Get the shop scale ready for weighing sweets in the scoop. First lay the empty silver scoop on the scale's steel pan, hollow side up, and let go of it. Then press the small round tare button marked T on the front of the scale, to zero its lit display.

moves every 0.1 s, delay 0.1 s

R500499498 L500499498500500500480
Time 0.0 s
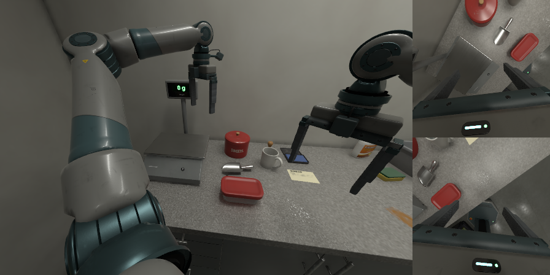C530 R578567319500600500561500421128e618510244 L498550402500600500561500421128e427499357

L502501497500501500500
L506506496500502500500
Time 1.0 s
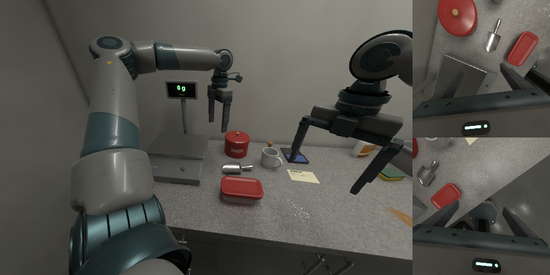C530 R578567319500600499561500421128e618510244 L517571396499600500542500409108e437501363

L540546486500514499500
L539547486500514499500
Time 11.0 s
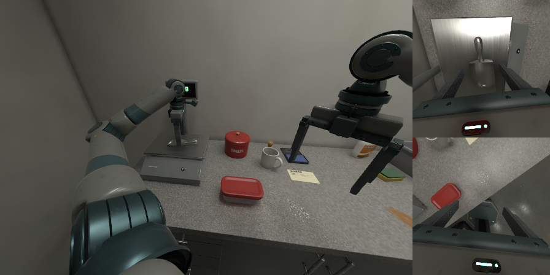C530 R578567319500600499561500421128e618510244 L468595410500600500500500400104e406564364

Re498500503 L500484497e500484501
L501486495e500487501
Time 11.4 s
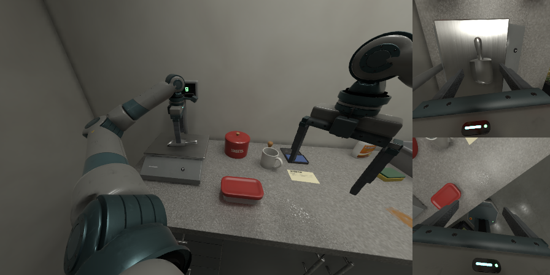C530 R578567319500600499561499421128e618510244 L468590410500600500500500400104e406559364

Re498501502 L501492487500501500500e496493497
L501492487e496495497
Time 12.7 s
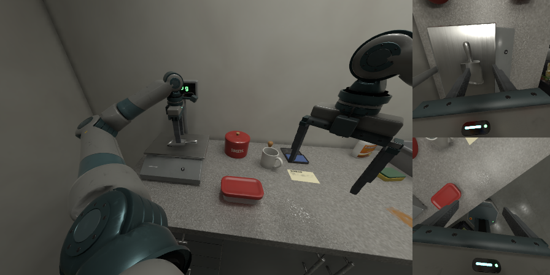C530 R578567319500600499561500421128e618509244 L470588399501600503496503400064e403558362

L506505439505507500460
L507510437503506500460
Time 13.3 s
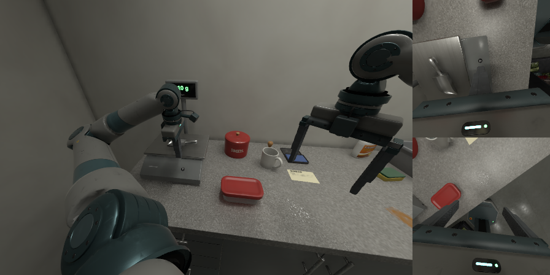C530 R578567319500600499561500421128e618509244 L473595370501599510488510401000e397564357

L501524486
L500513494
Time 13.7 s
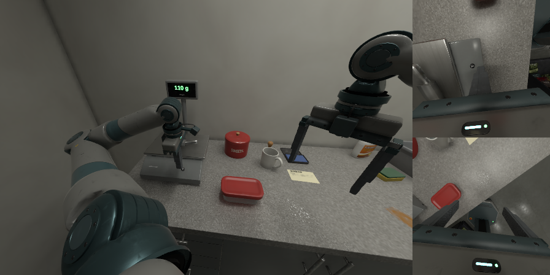C530 R578567319500600499561500421128e618509244 L473604366501600509488509401000e395569354

hold
L501504502
L501510505
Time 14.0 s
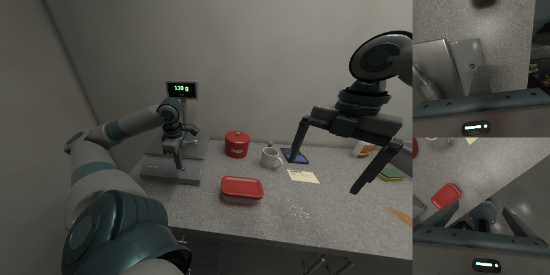C530 R578567319500600499561500421128e618509244 L473604365501600509488509401000e395569354

L501519510
L501524513e499514497
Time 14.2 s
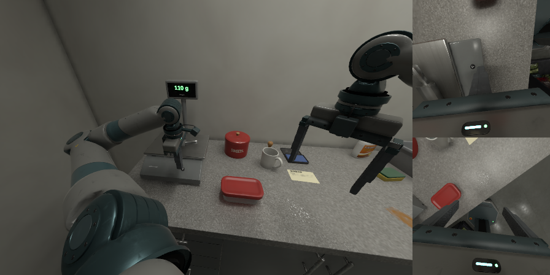C530 R578567319500600499561500421128e618509244 L473605367501600509488509401000e394569354

L501523513e499513497
L501518510
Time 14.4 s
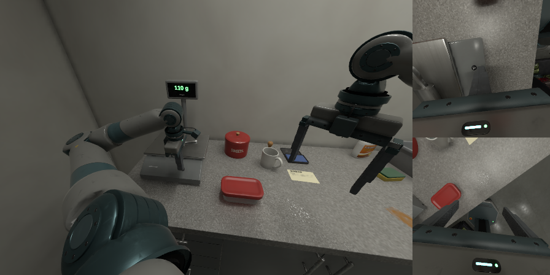C530 R578567319500600500561500421128e618509244 L474610369501600508488508401000e394570353

L501512506
L501508504
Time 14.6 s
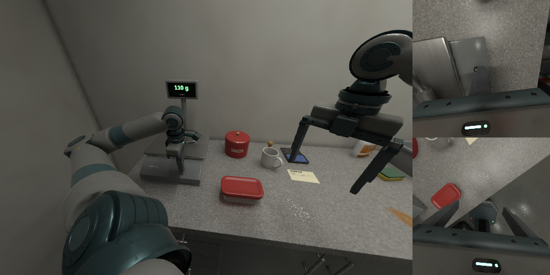C530 R578567319500600499561500421128e618509244 L474613371501600508488508401000e394573352

L501505502
hold
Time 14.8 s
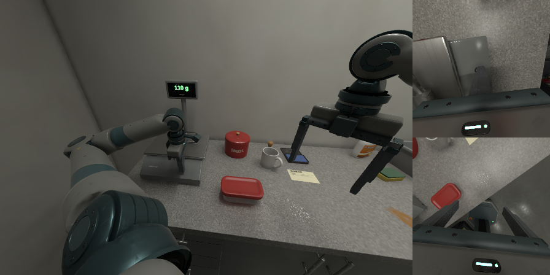C530 R578567319500600500561500421128e618509244 L474615372501600508488509401000e394573352

hold
hold
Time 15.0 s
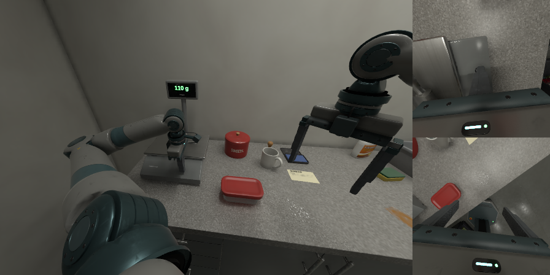C530 R578567319500600500561500421128e618509245 L474615373501600509488509401000e394573353

L500497498
L499491494
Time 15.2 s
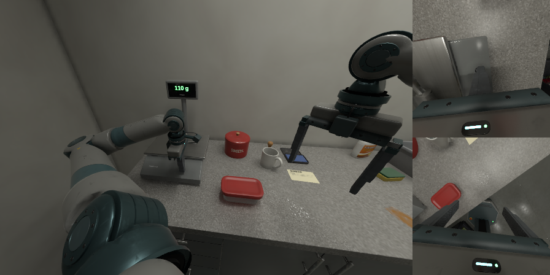C530 R578567319500600500561500421128e618509245 L474615373501600509488509401000e394573353

L499480488
L498469483
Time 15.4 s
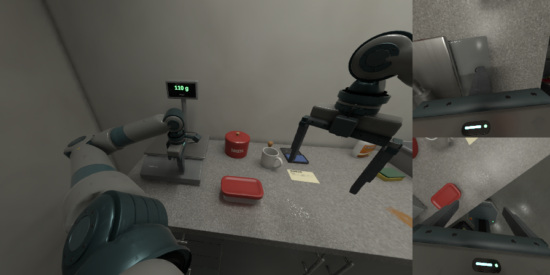C530 R578567319500600499561500421128e618509245 L474615372501600509488509401000e394573352

L498460480
L498457482500500500540
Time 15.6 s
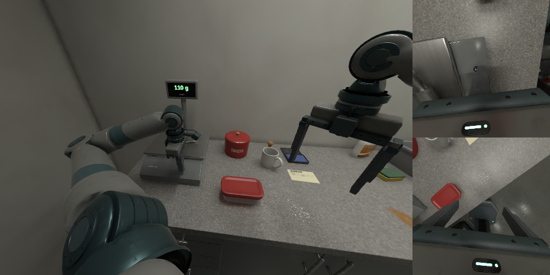C530 R578567319500600499561499421128e618509244 L474610369501600509488509401000e394572353

L498458487499500500540e507481510
L499460492499500500540e504473508
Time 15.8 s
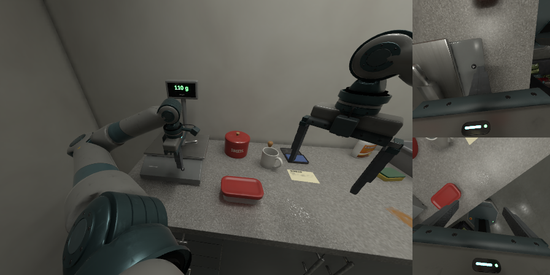C530 R578567319500600500561500421128e618509244 L473603366501600509488509401009e396571355

L499467495499500500540e502472505
L500474496500500501540e501477505
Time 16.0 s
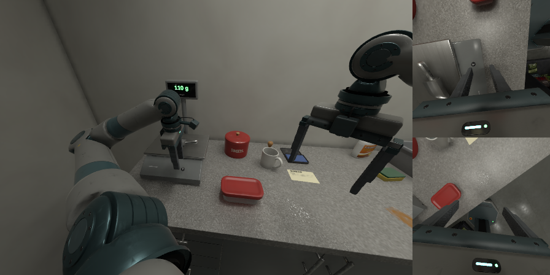C530 R578567319500600499561500421128e618509244 L473596365501600509488509401049e397567356

L500484497500500501540e503486504
L500491498500500500538e503493502
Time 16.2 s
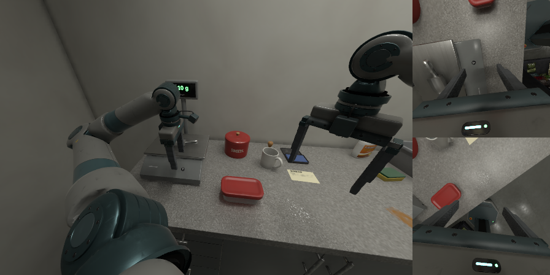C530 R578567319500600499561500421128e618509244 L473591365501600509488509401089e397563357

Le500499500
hold
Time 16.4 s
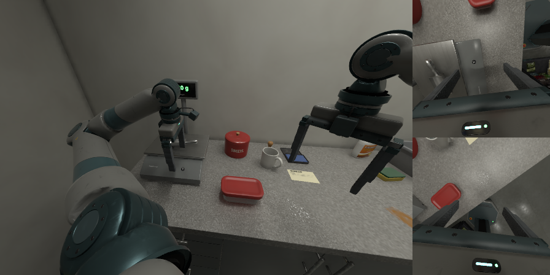C530 R578567319500600499561500421128e618509244 L473589364501600509488509401127e397561357

hold
L500499498
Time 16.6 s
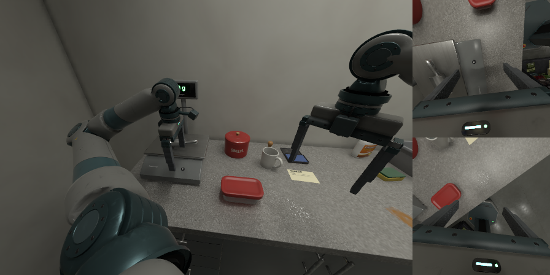C530 R578567319500600499561500421128e618509244 L473589364501600509488509401127e397561357

hold
hold
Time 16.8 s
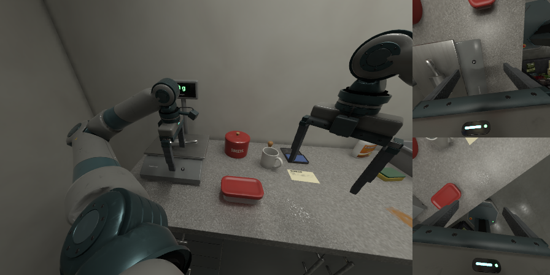C530 R578567319500600499561500421128e618509244 L473589364501600509488509401127e397561357

L500499498
hold
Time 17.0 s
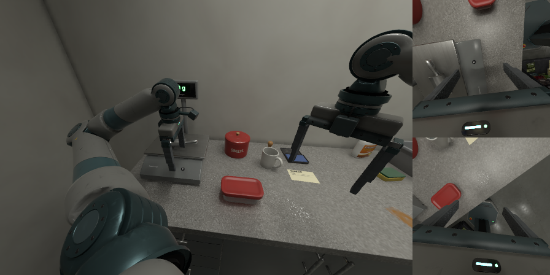C530 R578567319500600499561500421128e618509244 L473589364501600509488509401127e397561357

hold
hold
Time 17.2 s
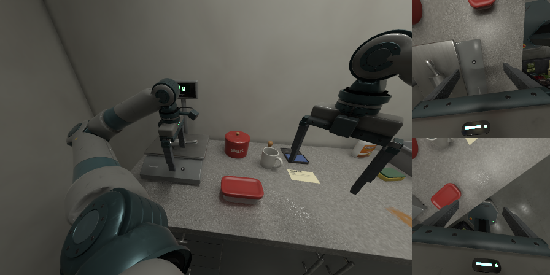C530 R578567319500600499561500421128e618509244 L473589364501600509488509401127e397561357

hold
hold
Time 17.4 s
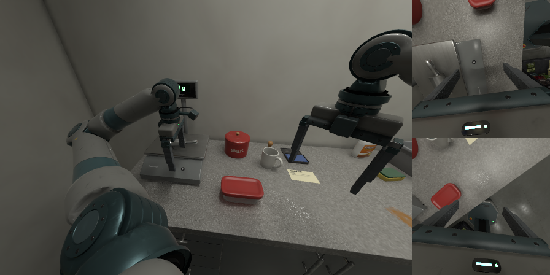C530 R578567319500600499561500421128e618509244 L473589364501600509488509401127e397561357

done
